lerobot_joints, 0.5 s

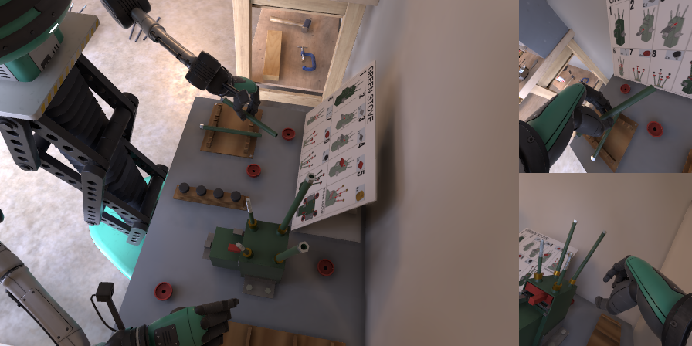R joints -7 17 28 75 111 -60 -88, 444 -366 230, 59 49 -64, 68 14 72, 20, tips 15 23 124, 15 71 125, 7 43 74, -10 40 66, -21 39 60. L joints 5 13 -39 102 -22 -96 95, 393 123 182, 5 -9 -99, -55 -84 5, 9, tips 15 -35 124, 23 -59 125, 7 -58 126, -10 -42 56, -22 -42 51. Torso joints 447. Base. Camera 511 -445 883, -7 49 -87, 99 17 2
{"right_j1.pos": -7.2, "right_j2.pos": 17.1, "right_j3.pos": 27.6, "right_j4.pos": 75.2, "right_j5.pos": 111.2, "right_j6.pos": -59.6, "right_j7.pos": -87.6, "right_grip.pos": 20, "right_thumb_x.pos": 14.9, "right_thumb_y.pos": 22.6, "right_thumb_z.pos": 124.5, "right_index_x.pos": 14.9, "right_index_y.pos": 71.1, "right_index_z.pos": 125.0, "right_middle_x.pos": 6.5, "right_middle_y.pos": 43.4, "right_middle_z.pos": 74.1, "right_ring_x.pos": -9.8, "right_ring_y.pos": 39.7, "right_ring_z.pos": 66.1, "right_little_x.pos": -21.1, "right_little_y.pos": 38.9, "right_little_z.pos": 59.7, "left_j1.pos": 4.9, "left_j2.pos": 13.1, "left_j3.pos": -38.7, "left_j4.pos": 101.9, "left_j5.pos": -21.5, "left_j6.pos": -95.9, "left_j7.pos": 95.0, "left_grip.pos": 9, "left_thumb_x.pos": 15.0, "left_thumb_y.pos": -34.8, "left_thumb_z.pos": 124.1, "left_index_x.pos": 23.5, "left_index_y.pos": -58.7, "left_index_z.pos": 125.3, "left_middle_x.pos": 6.6, "left_middle_y.pos": -58.2, "left_middle_z.pos": 125.6, "left_ring_x.pos": -10.4, "left_ring_y.pos": -42.1, "left_ring_z.pos": 55.8, "left_little_x.pos": -22.0, "left_little_y.pos": -42.1, "left_little_z.pos": 50.9, "t1.pos": 446.5, "forward.pos": 0.0, "left.pos": 0.0, "turn_left.pos": 0.0}

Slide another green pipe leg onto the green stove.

{"right_j1.pos": -7.3, "right_j2.pos": 17.1, "right_j3.pos": 27.6, "right_j4.pos": 75.3, "right_j5.pos": 111.2, "right_j6.pos": -59.6, "right_j7.pos": -87.6, "right_grip.pos": 21, "right_thumb_x.pos": 14.8, "right_thumb_y.pos": 22.7, "right_thumb_z.pos": 124.5, "right_index_x.pos": 14.8, "right_index_y.pos": 70.8, "right_index_z.pos": 125.0, "right_middle_x.pos": 6.5, "right_middle_y.pos": 43.5, "right_middle_z.pos": 74.3, "right_ring_x.pos": -9.8, "right_ring_y.pos": 39.8, "right_ring_z.pos": 66.1, "right_little_x.pos": -20.9, "right_little_y.pos": 38.8, "right_little_z.pos": 59.8, "left_j1.pos": 22.2, "left_j2.pos": 12.3, "left_j3.pos": -52.7, "left_j4.pos": 105.2, "left_j5.pos": -17.0, "left_j6.pos": -94.0, "left_j7.pos": 71.9, "left_grip.pos": 0, "left_thumb_x.pos": 16.0, "left_thumb_y.pos": -47.7, "left_thumb_z.pos": 119.5, "left_index_x.pos": 22.5, "left_index_y.pos": -52.9, "left_index_z.pos": 123.4, "left_middle_x.pos": 6.0, "left_middle_y.pos": -50.8, "left_middle_z.pos": 122.5, "left_ring_x.pos": -10.6, "left_ring_y.pos": -42.3, "left_ring_z.pos": 55.6, "left_little_x.pos": -21.5, "left_little_y.pos": -41.7, "left_little_z.pos": 51.2, "t1.pos": 446.5, "forward.pos": -0.1, "left.pos": 0.3, "turn_left.pos": 0.0}
